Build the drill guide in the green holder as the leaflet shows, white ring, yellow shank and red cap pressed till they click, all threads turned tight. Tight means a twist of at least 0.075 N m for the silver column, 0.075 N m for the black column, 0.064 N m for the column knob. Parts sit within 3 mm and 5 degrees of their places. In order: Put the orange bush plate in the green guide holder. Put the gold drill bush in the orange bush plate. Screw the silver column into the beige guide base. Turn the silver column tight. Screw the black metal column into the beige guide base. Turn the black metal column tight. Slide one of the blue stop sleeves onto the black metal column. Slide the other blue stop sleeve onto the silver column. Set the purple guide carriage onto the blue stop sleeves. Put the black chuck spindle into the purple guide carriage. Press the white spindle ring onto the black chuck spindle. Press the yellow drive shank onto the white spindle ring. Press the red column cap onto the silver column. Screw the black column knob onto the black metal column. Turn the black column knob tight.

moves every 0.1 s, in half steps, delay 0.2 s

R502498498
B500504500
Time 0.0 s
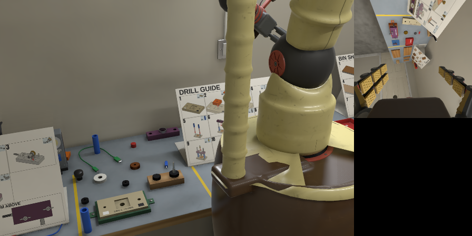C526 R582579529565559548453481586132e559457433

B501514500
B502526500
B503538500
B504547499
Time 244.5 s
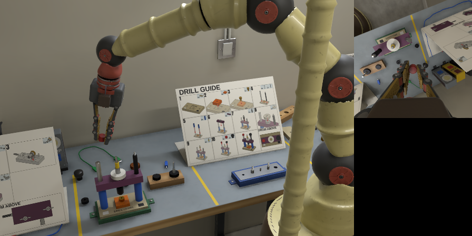C526 R438634482480598508402480499021e551538449

R499522434491484474500
R500530460493490484500
R501526484
R506514498
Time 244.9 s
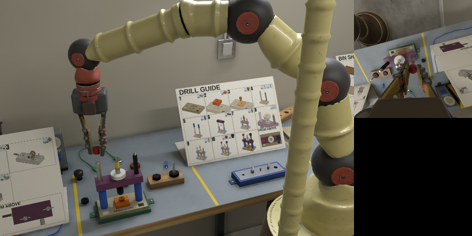C526 R437637466499600502401499487021e540542446

hold
hold
hold
hold
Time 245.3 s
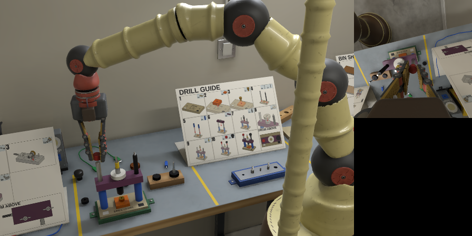C526 R437640466499600501401499486021e538544446

hold
R502496500
hold
R502496500
hold
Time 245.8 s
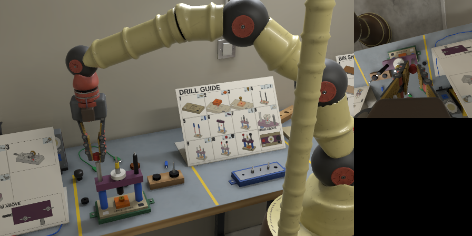C526 R437640466499600501401499486021e538544446

hold
R504506500
R504514502
R502512502
R502504500
R504500498
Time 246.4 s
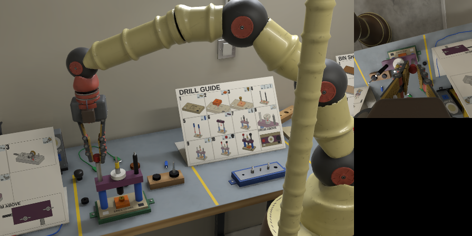C526 R437642466499600501401500486021e537545447

R504498496
R504498498
R504500498
hold
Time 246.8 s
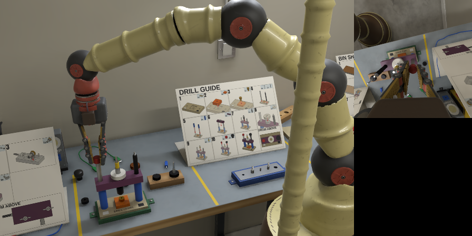C526 R436643466499600501401499486021e537545447

R502500498
hold
R502498500
R502496500500500500500
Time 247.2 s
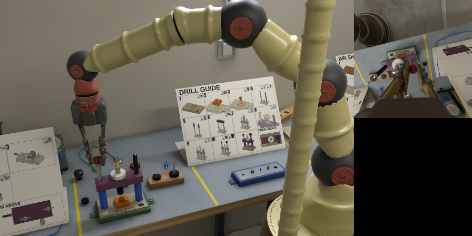C526 R437643466499600501401499486021e537545447

hold
hold
R504500500
R504506500
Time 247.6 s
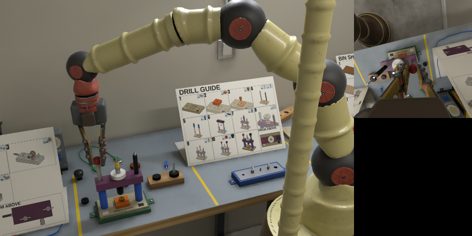C526 R436644466500600500401500486021e537545447

R502514500
R502518500
R502516500
R502518500
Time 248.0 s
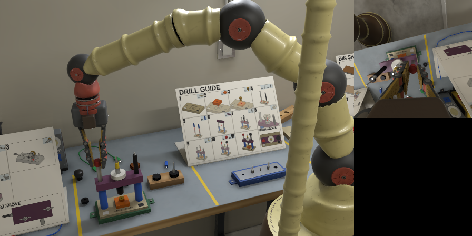C526 R437646466500600500401500486021e536546447

hold
hold
R502510500
R502502500
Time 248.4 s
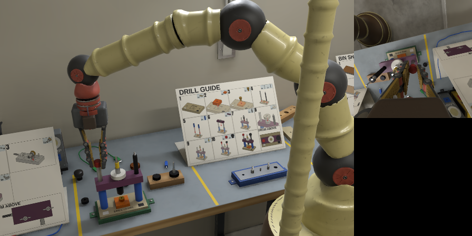C526 R437646466500600501401500486021e535546447

R502500500
hold
hold
R502496500
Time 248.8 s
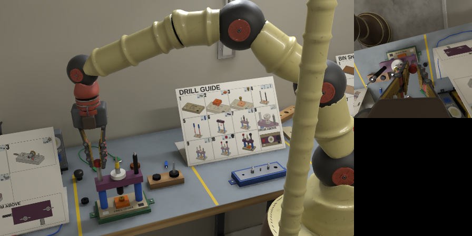C526 R437646466500600500401500486021e536546447

R502492500
hold
hold
R502492500500500500512
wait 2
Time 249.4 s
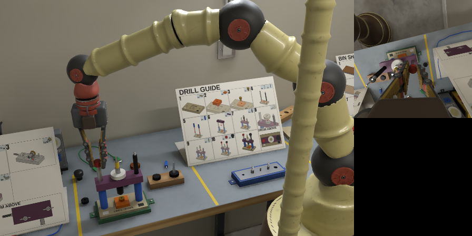C526 R437646466500600500401500486020e536546447

hold
hold
hold
hold
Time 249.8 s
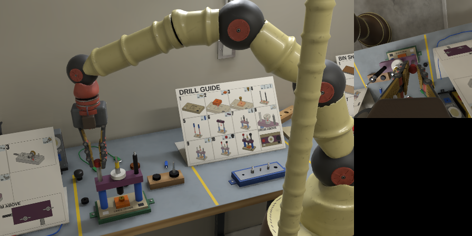C526 R436646466500600500401500486022e536546447

hold
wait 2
R504496498
hold
R506494498
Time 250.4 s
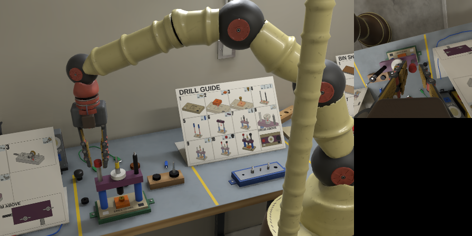C526 R436645466500600500401500486033e536546447

hold
R504496498
hold
hold
R502476498500500502519
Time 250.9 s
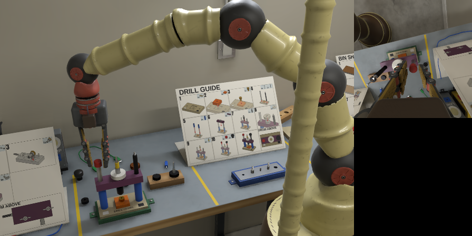C526 R437645466500600500401500486033e536546447

R500456502
R489442519504502510500
R474448541505502520500
R457466562507504526500
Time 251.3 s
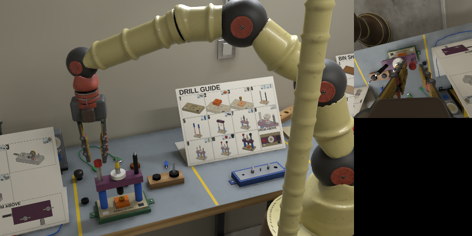C526 R436640467499600500401499486033e537544447

R446492577507504528500
R446528575507504524500
R453556570505504516500
R457570564
